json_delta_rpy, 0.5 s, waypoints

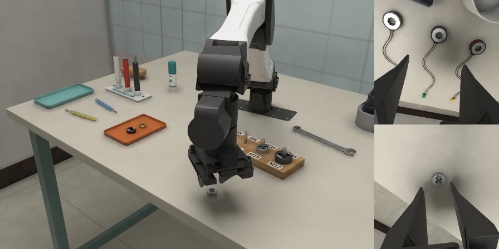R 486 -217 35, 0 0 -100, -76 65 0, 38. L 397 294 115, -1 3 -100, 2 100 3, 75. Camera 1066 113 491, -75 -49 -45, -54 84 -2

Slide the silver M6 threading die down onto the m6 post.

{"right": {"position": {"x": -7.4, "y": -0.7, "z": -22.5}, "rotation": {"roll": 0.1, "pitch": 1.5, "yaw": 0.0}}, "left": {"position": {"x": 0.0, "y": -0.2, "z": 0.0}}}
